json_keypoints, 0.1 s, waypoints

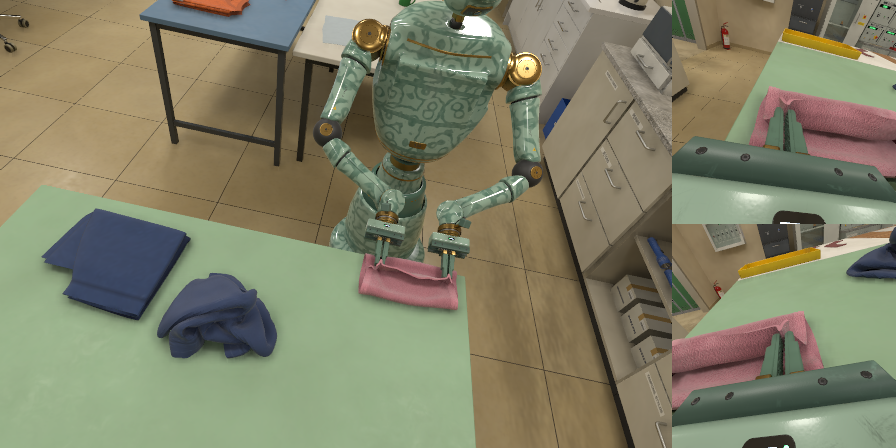R 635 -77 840, 97 -2 -23, -1 -100 2, 5. L 630 118 837, 97 0 -24, 0 -100 -2, 4. Base. Camera 1368 -222 1756, -68 0 -74, -15 98 14
{"right": {"points": [517.8, -75.4, 867.5, 634.7, -64.6, 839.5, 634.4, -89.9, 839.9]}, "left": {"points": [513.5, 118.1, 866.1, 629.8, 106.3, 836.7, 629.9, 130.6, 837.1]}, "base": [0.0, 0.0, 0.000]}

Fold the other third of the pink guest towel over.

{"right": {"points": [514.4, -76.8, 850.2, 634.0, -65.2, 837.6, 633.6, -92.1, 838.0]}, "left": {"points": [509.8, 119.7, 847.8, 628.9, 109.2, 833.9, 629.1, 129.2, 834.3]}, "base": [0.2, 0.0, 0.000]}
